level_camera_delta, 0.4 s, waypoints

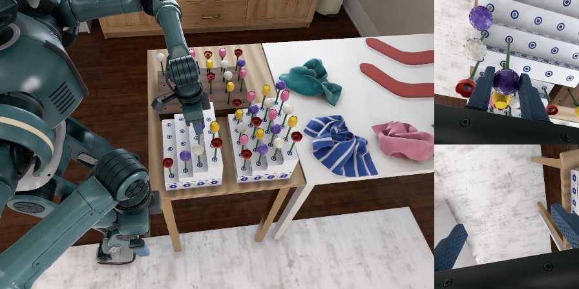R -129 627 223, 0 100 0, -12 0 99, 110. L -30 704 537, 14 99 2, -13 0 99, 32. Base. Camera 945, 3 83 56, 100 -3 0

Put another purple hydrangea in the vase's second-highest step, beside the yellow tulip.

R500500500 L499506500500500500492 B500500500
